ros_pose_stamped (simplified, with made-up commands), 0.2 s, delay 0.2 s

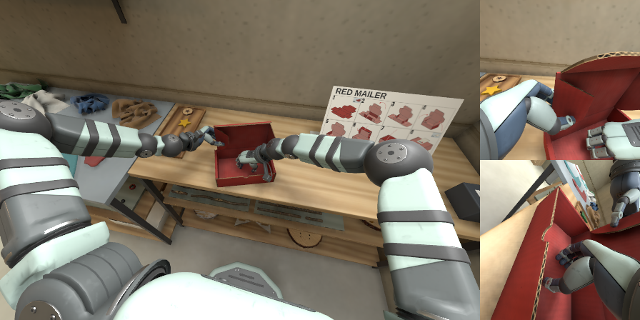R 524 92 795, 13 0 -99, 12 99 1, 40, tips 14 14 104, 17 66 105, 3 66 105, -10 66 102. L 555 201 904, 28 -77 -57, -94 -34 0, 17, tips 12 -18 103, 17 -47 105, 3 -48 105, -10 -47 102. Base. Head 14 53. Camera 123 19 1393, 58 15 -80, 25 -97 0
right_pose: {position: {x: 0.5239, y: 0.0922, z: 0.7955}, orientation: {x: 0.059, y: 0.996, z: 0.003, w: 0.065}}
right_gripper: {position: 0.0396}
right_thumb: {thumb_x: 0.0139, thumb_y: 0.0136, thumb_z: 0.1042}
right_index: {index_x: 0.0174, index_y: 0.0661, index_z: 0.1054}
right_middle: {middle_x: 0.0035, middle_y: 0.0655, middle_z: 0.1053}
right_ring: {ring_x: -0.0105, ring_y: 0.0663, ring_z: 0.1024}
left_pose: {position: {x: 0.5554, y: 0.2013, z: 0.9042}, orientation: {x: 0.727, y: -0.507, z: 0.379, w: 0.266}}
left_gripper: {position: 0.0173}
left_thumb: {thumb_x: 0.0123, thumb_y: -0.0175, thumb_z: 0.1035}
left_index: {index_x: 0.0174, index_y: -0.0471, index_z: 0.1054}
left_middle: {middle_x: 0.0032, middle_y: -0.0477, middle_z: 0.1049}
left_ring: {ring_x: -0.0104, ring_y: -0.0475, ring_z: 0.1023}
base: {forward: 0.0000, left: 0.0000, turn_left: 0.000}
head: {pan: 0.252, tilt: 0.925}

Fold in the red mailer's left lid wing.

right_pose: {position: {x: 0.5212, y: 0.0895, z: 0.7814}, orientation: {x: 0.057, y: 0.997, z: -0.005, w: 0.061}}
right_gripper: {position: 0.0429}
right_thumb: {thumb_x: 0.0112, thumb_y: 0.0117, thumb_z: 0.1047}
right_index: {index_x: 0.0192, index_y: 0.0691, index_z: 0.1060}
right_middle: {middle_x: 0.0035, middle_y: 0.0655, middle_z: 0.1055}
right_ring: {ring_x: -0.0104, ring_y: 0.0665, ring_z: 0.1024}
left_pose: {position: {x: 0.5397, y: 0.2324, z: 0.9042}, orientation: {x: 0.727, y: -0.507, z: 0.379, w: 0.267}}
left_gripper: {position: 0.0446}
left_thumb: {thumb_x: 0.0127, thumb_y: -0.0072, thumb_z: 0.1042}
left_index: {index_x: 0.0174, index_y: -0.0628, index_z: 0.1051}
left_middle: {middle_x: 0.0035, middle_y: -0.0631, middle_z: 0.1050}
left_ring: {ring_x: -0.0104, ring_y: -0.0636, ring_z: 0.1020}
base: {forward: 0.0000, left: -0.0001, turn_left: 0.000}
head: {pan: 0.253, tilt: 0.927}
